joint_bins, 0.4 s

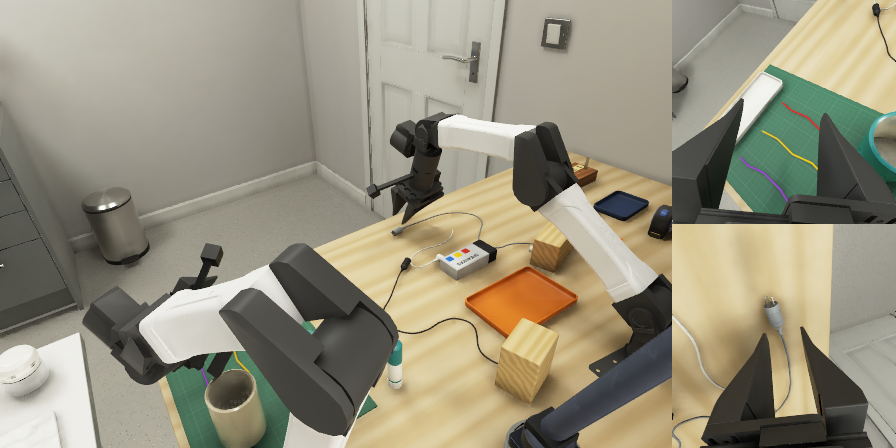R joints 13 55 41 67 94 93, 598 -140 53, 30 0 -96, 94 16 29, 32. L joints -35 -16 137 29 33 96, 368 313 177, 71 -53 -46, -70 -57 -43, 75. Camera -211 353 644, 78 -31 -54, -41 -91 -8

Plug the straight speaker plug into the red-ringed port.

128 142 126 120 126 120 110 128 128 128 128 128 128 255
